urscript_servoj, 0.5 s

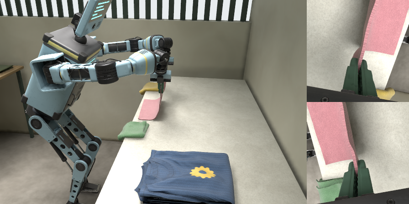R joints 129 24 -93 73 106 -84 -42, 605 -108 987, 1 21 -98, 100 1 1, 3. L joints 120 29 -79 75 93 -97 -43, 604 163 987, 1 -12 -99, -100 0 -1, 3. Torso joints 384. Base. Camera 729 -1481 1540, -11 90 -41, 99 12 0
servoj([2.2432, 0.4254, -1.6246, 1.2737, 1.8516, -1.4691, -0.7326]) # right
rq_move(248) # right
servoj([2.1007, 0.4985, -1.3717, 1.3141, 1.6166, -1.6934, -0.7479]) # left
rq_move(248) # left
set_torso([0.384])
set_base([0.000, 0.000, 0.0000])

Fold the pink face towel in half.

servoj([2.1930, 0.3941, -1.6602, 1.2023, 1.8359, -1.4156, -0.7853]) # right
rq_move(255) # right
servoj([2.0477, 0.4721, -1.3900, 1.2506, 1.5752, -1.6391, -0.7958]) # left
rq_move(255) # left
set_base([0.000, 0.000, -0.0001])
